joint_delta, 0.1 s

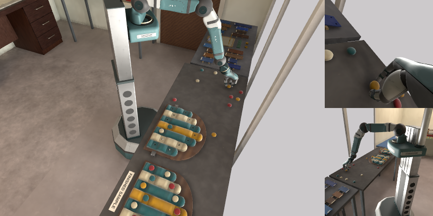R joints 27 83 76 -16 0, 615 -266 25, 0 0 -100, 89 -46 0, 13, tips 15 27 124, 15 66 125, 6 44 71. Torso joints 864. Base. Camera -189 -1177 997, 21 64 -74, 96 -29 2

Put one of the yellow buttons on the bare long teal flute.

R504443560498497487t500502500i500498500m500500500
